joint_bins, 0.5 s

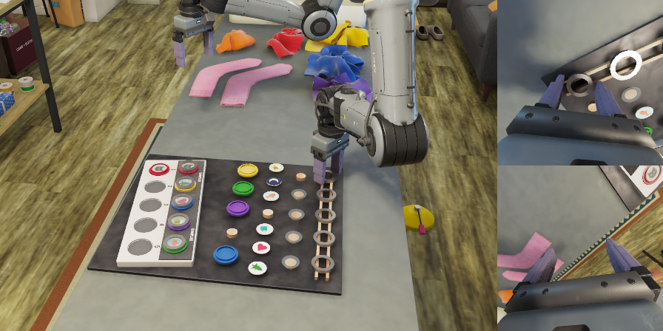R joints 15 4 -16 99 19 -114 32, 490 -188 237, 0 0 -100, 57 82 0, 94. L joints -11 27 -72 108 13 -79 24, 97 46 33, 0 0 -100, 60 80 0, 58. Torso joints 712. Base. Camera 120 1257 859, 13 -82 -56, -99 -15 -1

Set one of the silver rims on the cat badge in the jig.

128 128 128 128 128 128 128 255 128 129 128 130 128 126 128 101 128 128 128 128
